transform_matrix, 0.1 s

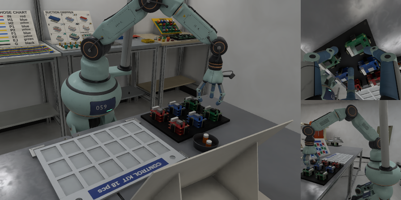R 428 368 85, 1 1 -100, 55 -84 0, 73, tips 0 -45 147, 39 23 147, -39 22 147. Base. Camera 1119 -484 528, -74 54 -40, 57 82 5
matrix: 0.837 0.547 0.007 0.428 0.547 -0.837 0.007 0.368 0.009 -0.002 -1.000 0.085; gripper: 0.073; thumb: 0.000 -0.045 0.147; index: 0.039 0.023 0.147; middle: -0.039 0.022 0.147
base: 0.000 0.000 0.000

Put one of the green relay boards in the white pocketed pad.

matrix: 0.837 0.547 0.007 0.432 0.547 -0.837 0.007 0.367 0.010 -0.002 -1.000 0.079; index: 0.038 0.023 0.147; middle: -0.038 0.023 0.147
